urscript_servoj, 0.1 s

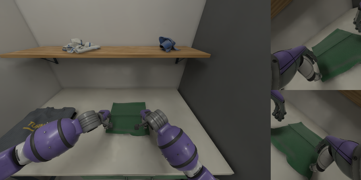R joints 41 14 -33 110 4 -80 28, 509 -52 887, 10 2 -99, 98 16 10, 45, tips 15 17 124, 21 77 125, 4 77 125, -13 77 122. L joints 58 48 -58 114 19 -70 61, 508 172 887, 10 0 -99, -99 -1 -10, 41, tips 15 -19 124, 21 -75 125, 4 -75 125, -13 -75 122. Torso joints 472. Base. Head 0 34. Camera 155 0 1379, 83 0 -56, 0 -100 0
servoj([0.7106, 0.2380, -0.5705, 1.9149, 0.0664, -1.3945, 0.4896]) # right
rq_move(134) # right
set_thumb([0.015, 0.017, 0.124]) # right
set_index([0.021, 0.077, 0.125]) # right
set_middle([0.004, 0.077, 0.125]) # right
set_ring([-0.013, 0.077, 0.122]) # right
servoj([1.0169, 0.8423, -1.0074, 1.9972, 0.3399, -1.2274, 1.0686]) # left
rq_move(145) # left
set_thumb([0.015, -0.019, 0.124]) # left
set_index([0.021, -0.075, 0.125]) # left
set_middle([0.004, -0.075, 0.125]) # left
set_ring([-0.013, -0.075, 0.122]) # left
set_torso([0.472])
set_base([0.000, 0.000, 0.0000])
set_head([-0.0015, 0.5987])

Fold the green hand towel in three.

servoj([0.6901, 0.2340, -0.5715, 1.9054, 0.0405, -1.3859, 0.5111]) # right
set_index([0.021, 0.076, 0.125]) # right
servoj([0.9983, 0.8372, -1.0121, 1.9813, 0.3191, -1.2061, 1.0766]) # left
rq_move(151) # left
set_thumb([0.015, -0.022, 0.124]) # left
set_middle([0.004, -0.074, 0.125]) # left
set_head([-0.0031, 0.5983])
